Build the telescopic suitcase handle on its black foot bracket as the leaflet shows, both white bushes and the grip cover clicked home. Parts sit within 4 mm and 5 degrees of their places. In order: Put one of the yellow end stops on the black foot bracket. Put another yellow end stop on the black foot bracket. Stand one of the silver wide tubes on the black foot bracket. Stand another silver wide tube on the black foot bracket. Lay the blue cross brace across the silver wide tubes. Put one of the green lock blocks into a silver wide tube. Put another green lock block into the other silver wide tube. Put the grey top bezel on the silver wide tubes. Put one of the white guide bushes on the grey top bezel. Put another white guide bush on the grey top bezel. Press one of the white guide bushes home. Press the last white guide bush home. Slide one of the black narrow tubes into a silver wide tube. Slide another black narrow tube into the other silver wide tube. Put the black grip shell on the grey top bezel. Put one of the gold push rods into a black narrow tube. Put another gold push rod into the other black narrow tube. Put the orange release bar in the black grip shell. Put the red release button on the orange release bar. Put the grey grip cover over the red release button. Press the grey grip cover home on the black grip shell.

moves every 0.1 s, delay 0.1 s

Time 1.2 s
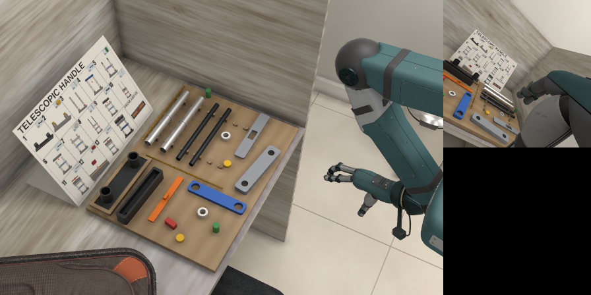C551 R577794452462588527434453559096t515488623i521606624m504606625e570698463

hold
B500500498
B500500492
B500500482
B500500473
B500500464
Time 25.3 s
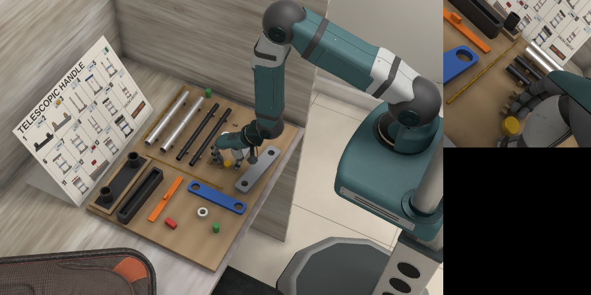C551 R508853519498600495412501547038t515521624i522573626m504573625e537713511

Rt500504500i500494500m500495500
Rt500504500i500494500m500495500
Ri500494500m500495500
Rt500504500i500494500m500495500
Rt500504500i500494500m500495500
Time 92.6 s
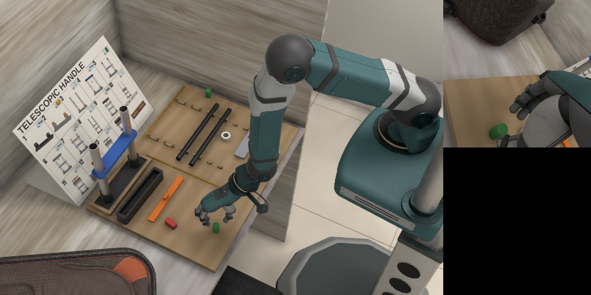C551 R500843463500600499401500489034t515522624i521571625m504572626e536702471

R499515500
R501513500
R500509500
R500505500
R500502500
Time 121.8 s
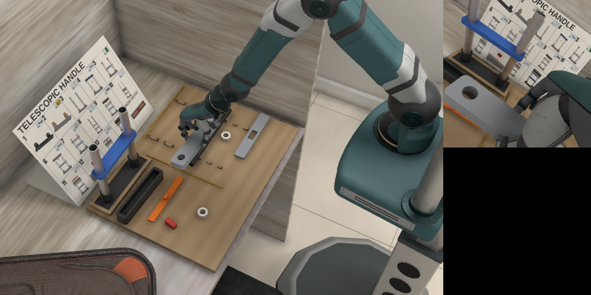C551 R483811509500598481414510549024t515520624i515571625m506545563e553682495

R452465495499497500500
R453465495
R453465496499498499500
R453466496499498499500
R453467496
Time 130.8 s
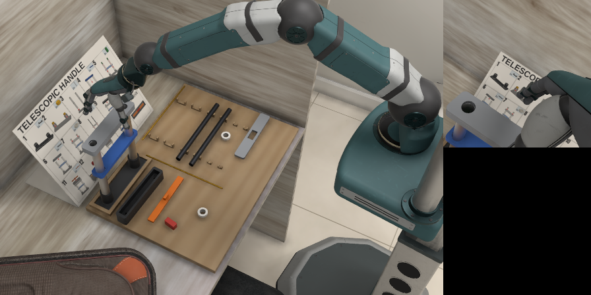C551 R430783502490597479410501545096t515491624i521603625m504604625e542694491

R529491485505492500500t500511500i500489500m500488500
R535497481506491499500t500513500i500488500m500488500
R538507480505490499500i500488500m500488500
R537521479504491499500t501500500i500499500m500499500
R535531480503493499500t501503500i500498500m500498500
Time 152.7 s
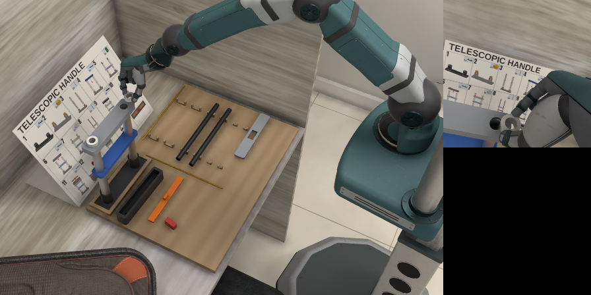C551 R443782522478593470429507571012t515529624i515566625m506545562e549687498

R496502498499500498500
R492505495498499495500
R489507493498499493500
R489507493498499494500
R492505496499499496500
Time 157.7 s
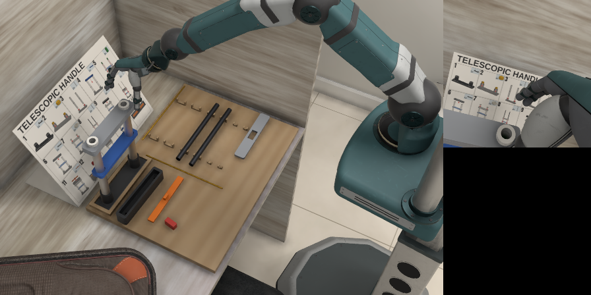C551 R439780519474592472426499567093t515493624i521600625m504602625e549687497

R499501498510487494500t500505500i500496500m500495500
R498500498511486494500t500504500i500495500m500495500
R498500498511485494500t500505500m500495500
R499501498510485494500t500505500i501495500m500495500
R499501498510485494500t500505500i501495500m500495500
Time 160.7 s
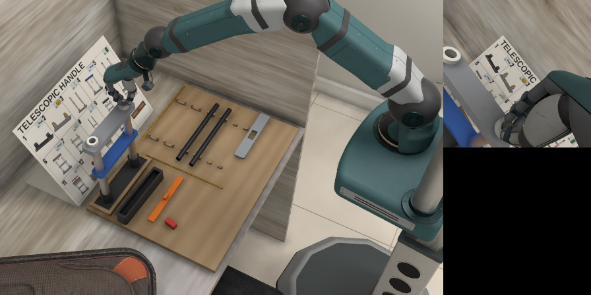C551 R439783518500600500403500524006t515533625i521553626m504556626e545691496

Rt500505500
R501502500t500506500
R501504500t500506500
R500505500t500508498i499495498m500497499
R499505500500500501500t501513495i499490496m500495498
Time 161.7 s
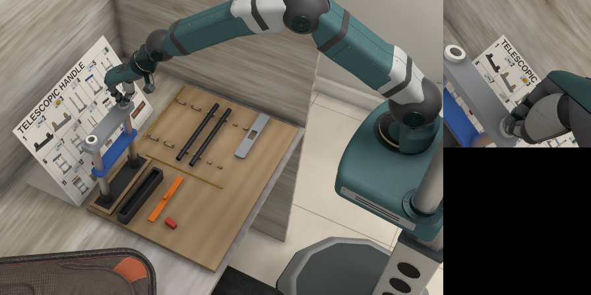C551 R439784518499600500403499524000t513543624i518550625m504548624e544692496

R501516501t506534480i498476486
R501518501
R498502501500500500500t506532481i497477487
R500501500500500499500
Ri497479488
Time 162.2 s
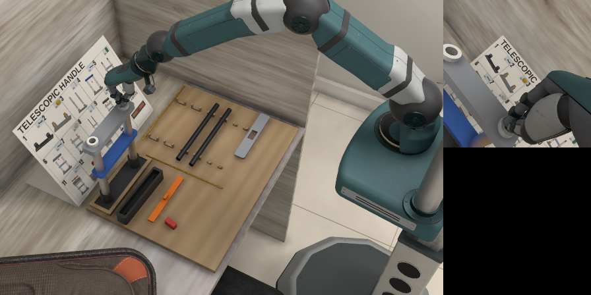C551 R439785518498600500403498525000t513546622i521547624m503547624e544692496

hold
R501502501
hold
R500502501500499499500t507530482
R501502500t506526486i497481490m502492496
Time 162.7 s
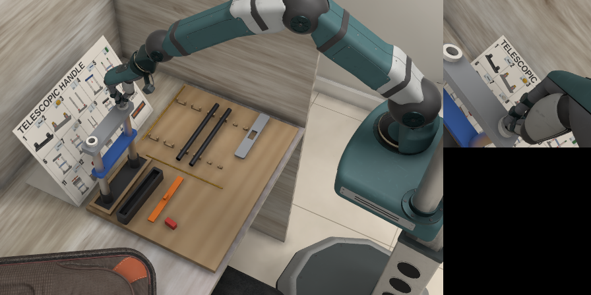C551 R439785518498600500403498525000t513546622i521548624m503547624e544692496

R501502500t504518490i499487493m501495497
R501499501500500499500t503511494i499492496m500498498
R501496501t501504498i501496499m498500500
R500492501t501498500i505500501m499503502
R500487500
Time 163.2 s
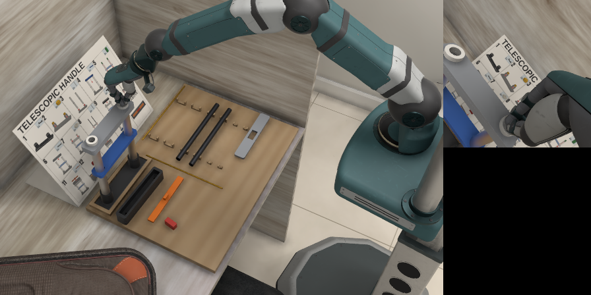C551 R439784518500600500403500524000t513544622i521551625m504549624e544692496

R500489500m499502501
hold
Rt501503499i500497499m500499499
Rt503517492i498488494m501493496
Rt505529484i497480489m502489493
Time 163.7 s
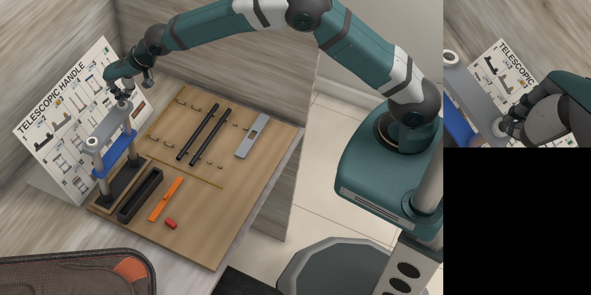C551 R439780518500600500403500524000t513542622i523550626m503551626e545690496

Rt504524487i497485492m501491495
Rt503514493i499492496m502495497
Rt503505497i502497499m502497499
Rt502497500i503503501m502499500
R499500497t499493502i500506503m500501501
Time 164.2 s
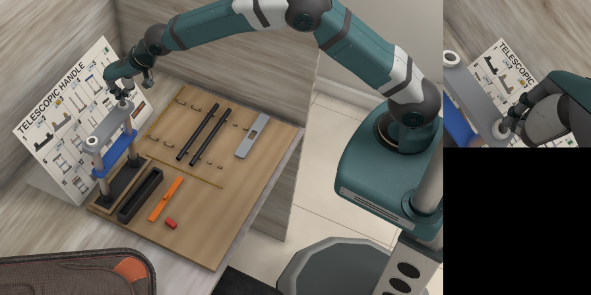C551 R439780518500600500403500524000t513548620i524545623m503550625e545690496

R497500493500499500500
R492500484500497500500t499495501
R487500474500495500500t499497501
R482500466500494500500t500504499i499496499m501497499
R481500463500494500500t502519492i498487494m501493496
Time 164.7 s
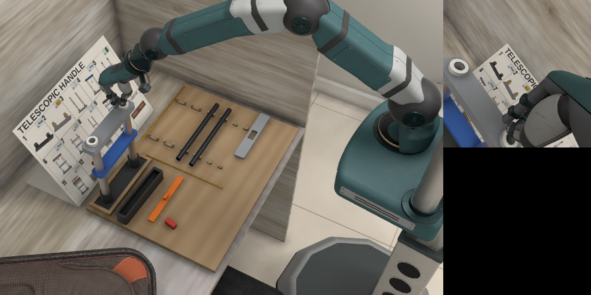C551 R436780512500600500402500520000t513542621i524551626m503551626e544692493

R481501462500494500500t504530484i496478488m502488493
R481500461500494501500t503523488i496486492m501491495
R482501464500494500500t501511494i498496498m501493496
R484502469500495500500t500503498i501499500m501495498
R489505477500497500500t500495501i503504502m502498499
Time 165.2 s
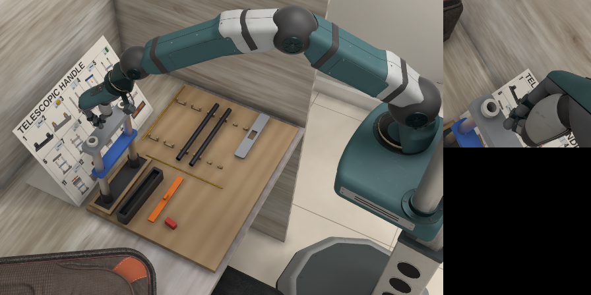C551 R426781494500600500400500509000t512550619i520543622m501551625e538698487

R494505487500498501500t499491502i501507503m502500500
R497503494t498492502m501499500
Ri502505502
Rt498493502i502505502
Rt497493501
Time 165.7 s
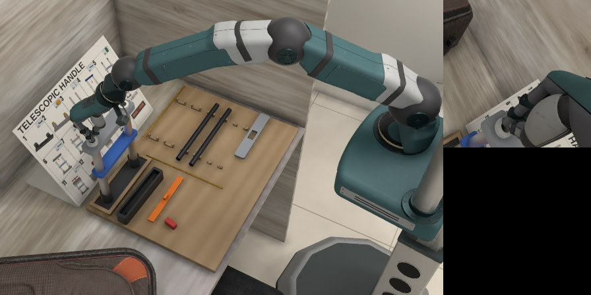C551 R423782487500600500400500506000t513547619i523546624m503551626e536702484

Rt497494501
Ri500501500
R500502500t499504498i499496498m501497498
R500504500t501518492i497487494m501493495
R499506501t503529484i497481489m501488493
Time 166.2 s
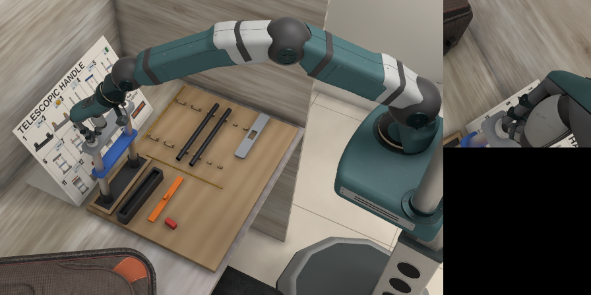C551 R423783487500600500400500506000t511541620i523547625m504550625e536702484

R499506501500501500500t502523488i497490494m501490494
R500506500t501513493i500499499m500492496
R501507500t501505497i502503502m497494497
R500509500500500499500t501497500i503507504m500497499
R500511500t500493502i502509504m500499500
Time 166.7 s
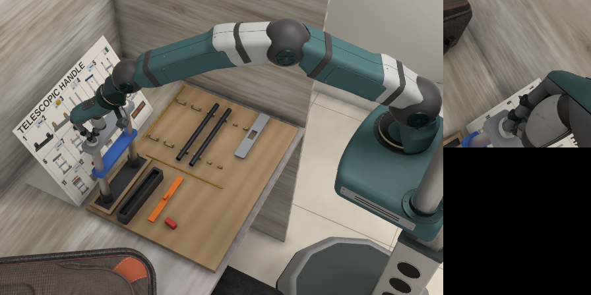C551 R422784487499600500400499506000t509547618i521540621m503552625e535703484

R501512499
R501515499t500495501m500500501
R501517499
R501518500t501496501
R498501500500500500500m500502502
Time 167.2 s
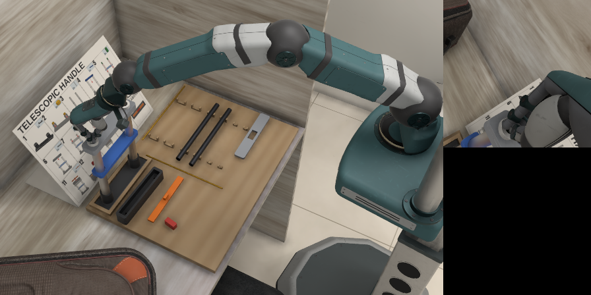C551 R422785487498600500400498506000t510542618i521542623m504549623e535704484

R498501500
Rm500502502
hold
Rt501500501i500501501
Rt501501501i499501500m500500501
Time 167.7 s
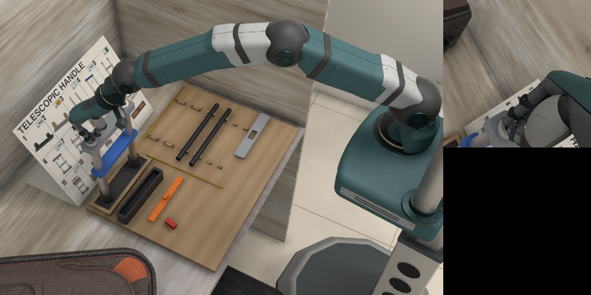C551 R422785488498600500400498506000t511539619i523548625m504550625e535704484

Rt503511499i498495498m500497499
Rt504523491i497486493m501493496
Rt504525490i498484492m501493496
R500500500t502515493i499490495m501496497
R500495500t502506497i502496498m500498499
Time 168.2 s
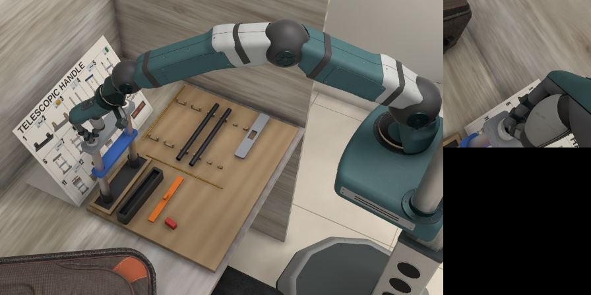C551 R422785488498600500400498506000t511544620i519546624m504549625e535704484

R500490500t502498500i502502501m499500500
R500487500t501495501i500505502m500500501
R501491500
hold
R500500500
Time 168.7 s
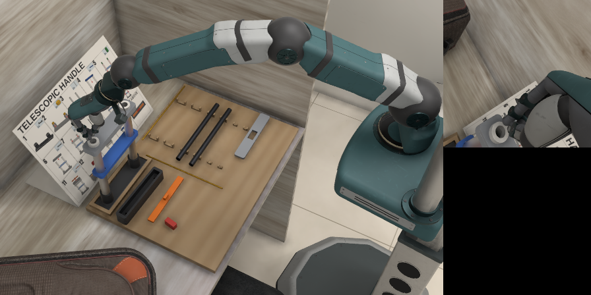C551 R422781488498600500400498506000t512542620i523548625m503551626e536702484

Rt501506498i499495498m500497498
Rt502520491i497486493m501492495
Rt500492502i500503501m500501500
Rt500491503
hold
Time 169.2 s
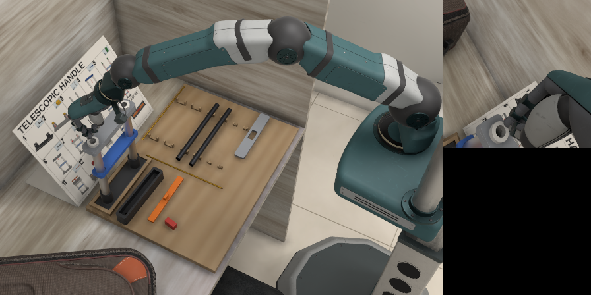C551 R422781488498600500400498506000t511544619i520547624m504550625e536702484

Rt501495502
hold
Rt502499501i499500500m500499500
hold
Rt501498501i499504500m500507500
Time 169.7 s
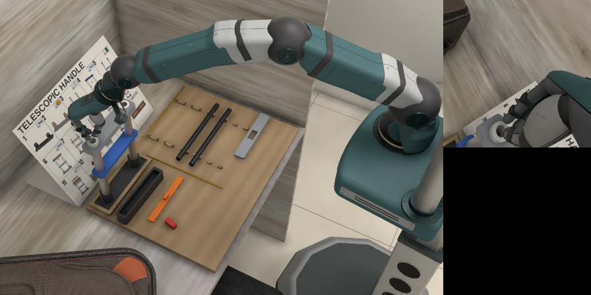C551 R422781488498600500400498506002t513535623i522551626m504551626e536702484

R503498503t501488501i500519500m500519500
R508496507i500518500
R516491516501501500500
R524487524501502501500t501497500m500505499
R531484532502503501500
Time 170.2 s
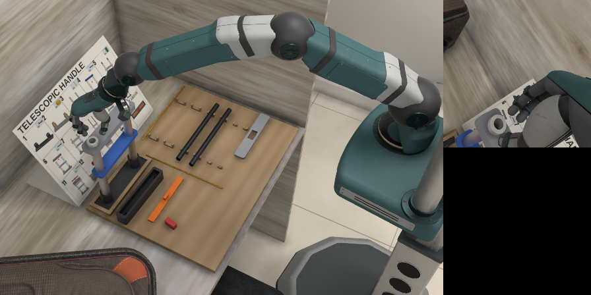C551 R424780489498600501400498506028t514525624i522567626m504568626e538698485

R536482536502503501500
R537487538503504501500
R536496538502504500500
R533510539502504499500
R531521539502505499500
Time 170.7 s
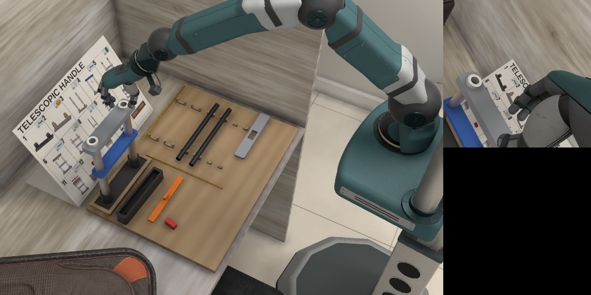C551 R442773508496600505401495513032t515523624i522570626m504571625e551683491

R530529538502505499500
R530533538502505499500
R529536538502505498500
R529536538502505498500
R529536537502506499500
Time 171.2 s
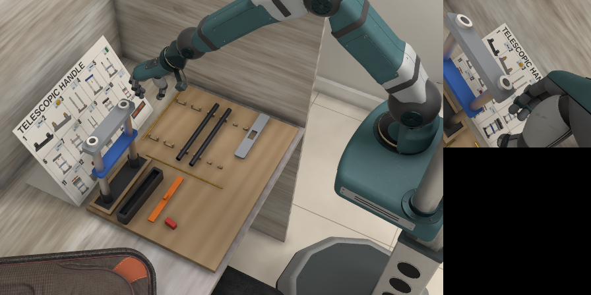C551 R457787527498600509402496521032t515523624i522570626m504571625e554682498

R529536537501506499500
R529538536501506499500
R528539534502505499500
R528540532502505499500
R529541531501505498500
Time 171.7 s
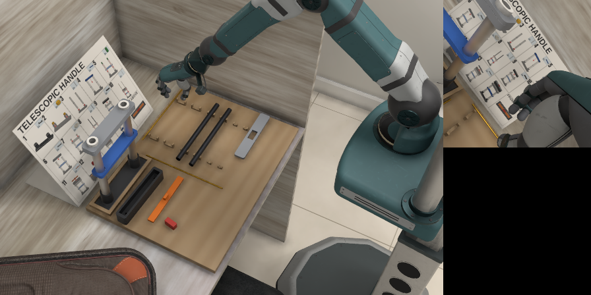C551 R472806544501599511405498531032t515523624i522570626m504571625e552688508

R529542531501506498500
R529542531501506499500
R529542531501506499500
R528541531501506499500
R526538528501505499500
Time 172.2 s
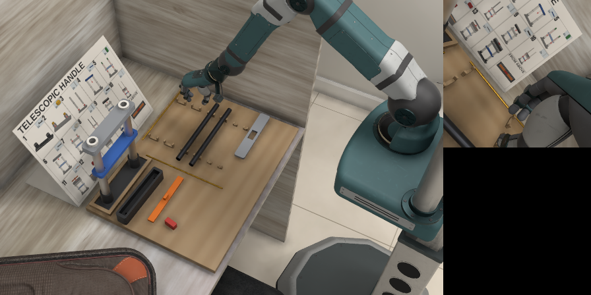C551 R486828560505599512409499540032t515523624i522570626m504571625e549700520

R523534525501504499500
R518525519501503499500
R512516513501503500500
R506507506
hold
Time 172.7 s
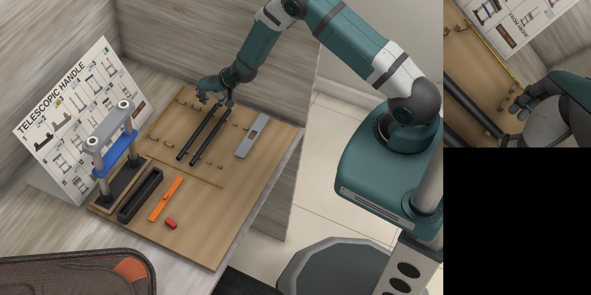C551 R496843570507599513412500547032t515523624i522570626m504571625e549711529

R501500501
hold
hold
R500504501
R500508501
R500513502
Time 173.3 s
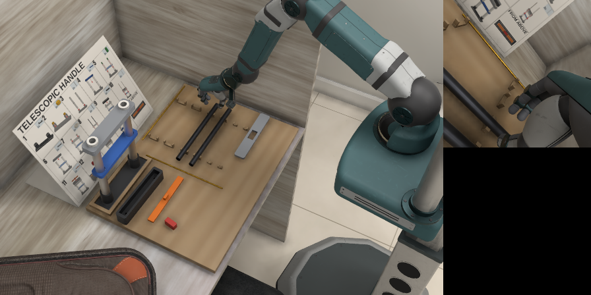C551 R497844571507599513412500547032t515523624i522570626m504571625e549712530

R500515503
R501515503
R501513502
R501509501
R501506500
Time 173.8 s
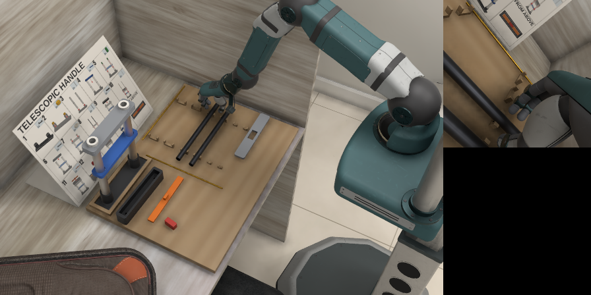C551 R497851572507599514412500548032t515523624i522570626m504571625e548718532

hold
R500501500
Rt500503500i500495499m500497500
R500500500500500499500t500505500i500493499m500496500
Rm500496500
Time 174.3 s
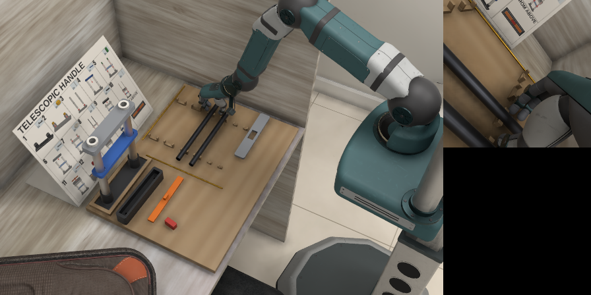C551 R498853572507599514412500548031t515524624i522569626m504570625e548719532

R500500500500500500500t500504500i500496500m500496500
Rt500503500i500496500m500496500
Rt500503500m500496500
Rt500503500i500495500m500496500
Rt500504500i500495500m500496500
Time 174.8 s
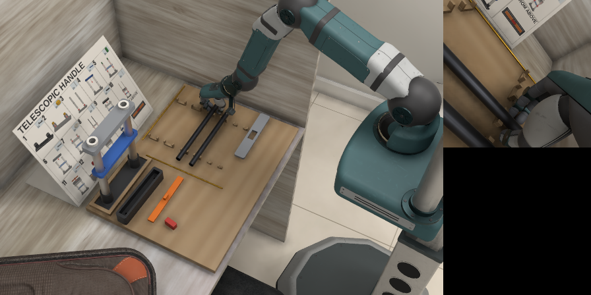C551 R498853573508599513412500548018t515530624i522562625m504564625e548719532

Ri500494500m500496500
Rt500504500i499499499m500495500
Rt500503499i499495498m500499499
Rt501509497i499492497m501498499
Rt501514495i499488496m501496498
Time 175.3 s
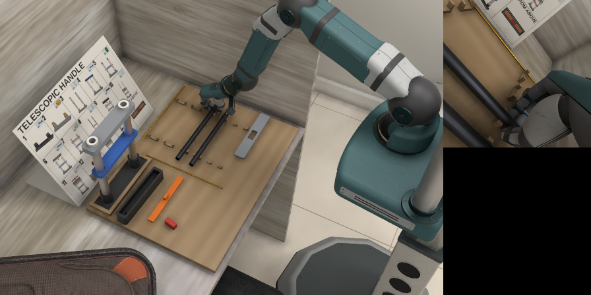C551 R498853573508599514412500548013t515532625i521560626m504560626e548719532

hold
Rt501510497i500490497
Rt501508497i500491497
hold
Rt501511497i499490497m500496498
R500499500t501513496i499489496
R500498500t501514496i499488496m500495498
R501494500t501512496i500489496m500496498
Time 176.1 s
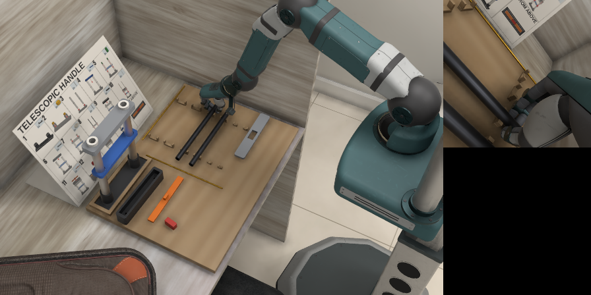C551 R498853573508599513412500548011t515534624i521559626m504560625e548719532

R501490500t500509498i500492498m500497499
R500485500
R500481500i499492497
R500479500
R499480500501499500500
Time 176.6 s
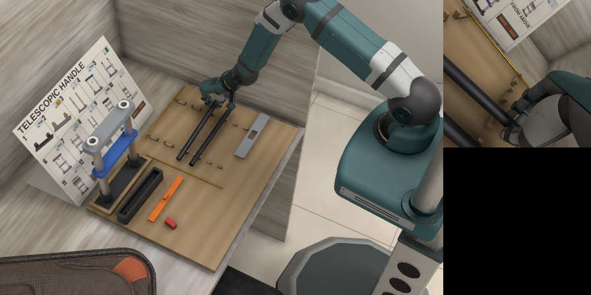C551 R498846573508599514412500548011t515533624i521559626m504559625e549714531

R497483500504497502500
R496487500507496504500
R494491500511494507500
R493494500514493508500
R494495499515493509500t501512496m500498499
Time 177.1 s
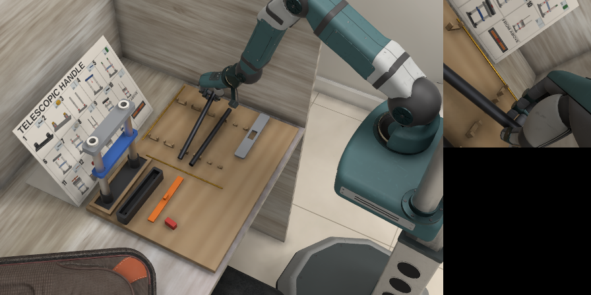C551 R496839573500597526409489541011t515533624i521558625m504559625e550709529

R495495497516493510500
R496494495516494510500t501513496i500491497m500497499
R496493494517494510500t501514496i500490497
R497492493517494509500t501514495i500489496m500496498
R497491492517494509500
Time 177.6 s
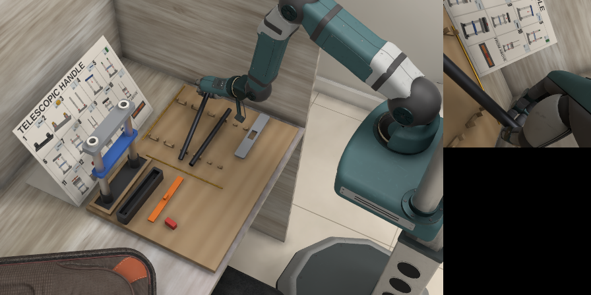C551 R492835572480584551410464524011t515534624i522559626m504560625e548713529

R497489490517494507500i499489496m500495498
R495486489517494506500
R494482487518493504500
R493479484519493502500
R492476483519493501500
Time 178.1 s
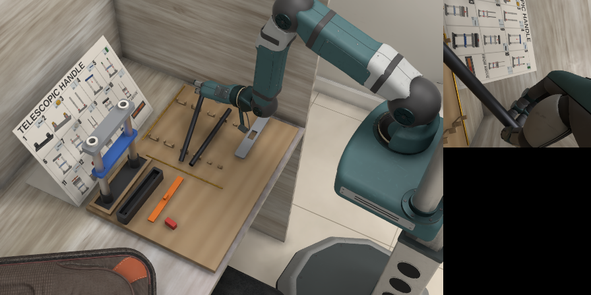C551 R490827568466562570413451501011t515533624i522558625m504559625e544718527

R491475483519493501500
R491475482519494500500
R490476480518494498500t502513496i499491497m500497498
R489476478518494497500t501510497i499493498m500498499
R488476476519494496500
